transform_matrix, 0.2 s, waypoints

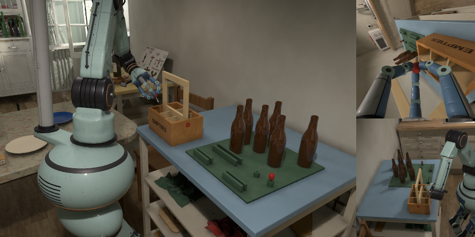R 313 -12 214, -14 -84 -53, 80 22 -56, 14, tips 0 -13 147, 14 8 146, -14 7 146. Base. Camera -635 -735 596, 78 49 -39, 53 -85 1
matrix: -0.589 0.796 -0.138 0.313 0.499 0.224 -0.837 -0.012 -0.636 -0.562 -0.529 0.214; gripper: 0.014; thumb: 0.000 -0.013 0.147; index: 0.014 0.008 0.146; middle: -0.014 0.007 0.146
base: 0.000 0.000 0.000

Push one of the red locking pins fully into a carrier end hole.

matrix: -0.705 0.692 -0.155 0.350 0.404 0.212 -0.890 0.034 -0.583 -0.690 -0.429 0.208; gripper: 0.000; thumb: 0.000 -0.004 0.143; index: 0.003 0.002 0.140; middle: -0.003 0.002 0.140
